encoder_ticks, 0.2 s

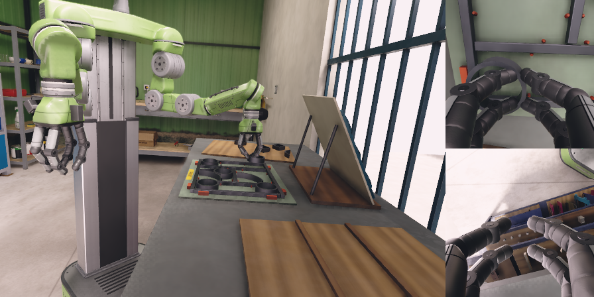R joints 23 8 89 17 117 152 -24, 523 -384 125, 0 0 -100, -47 88 0, 17, tips 18 -16 147, 18 17 147, -18 16 146, -18 -16 146. L joints 14 -16 93 35 54 -138 83, 509 299 56, 6 0 -100, -71 -70 -4, 1, tips 19 7 145, 18 -10 146, -18 -9 145, -18 8 145. Torso joints 671. Base. Camera 1175 -576 314, -67 71 -21, 72 69 7
2309,2134,3065,2244,3375,3776,1773,17,18,-16,147,18,17,147,-18,16,146,-18,-16,146,2209,1863,3103,2443,2657,482,2990,1,19,7,145,18,-10,146,-18,-9,145,-18,8,145,671,0,0,2048

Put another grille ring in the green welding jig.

2310,2134,3065,2244,3376,3776,1773,17,18,-16,147,18,17,147,-18,16,147,-18,-17,147,2206,1860,3097,2451,2652,493,2986,0,18,-24,124,18,37,109,-18,33,113,-18,-34,111,671,0,0,2048
